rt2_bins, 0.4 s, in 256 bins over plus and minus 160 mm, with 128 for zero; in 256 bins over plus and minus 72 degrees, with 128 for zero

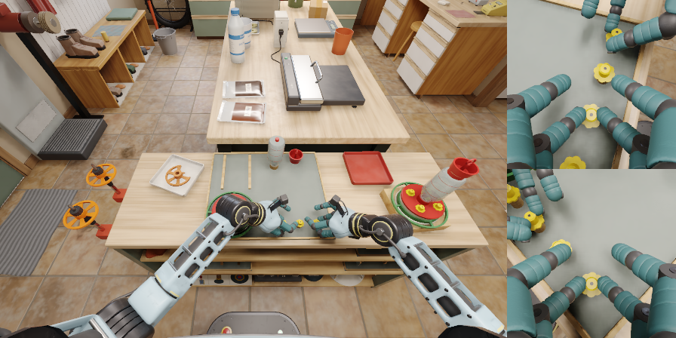R 417 -196 51, 46 51 -73, 74 -67 1, 36, tips 19 -26 131, 19 26 131, -19 13 132, -19 -13 132. L 412 -102 53, 22 -67 -71, -95 -31 0, 36, tips 19 26 131, 19 -26 131, -19 -12 132, -19 12 132. Base. Head 0 53. Camera 126 -1 685, 61 0 -80, 0 -100 0

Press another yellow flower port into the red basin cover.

0 129 128 128 128 128 128 173 128 128 128 128 128 128 128 127 128 128 130 128 129 129 143 128 128 128 173 128 128 128 128 128 128 128 128 128 128 128 128 128 128 128 128 128
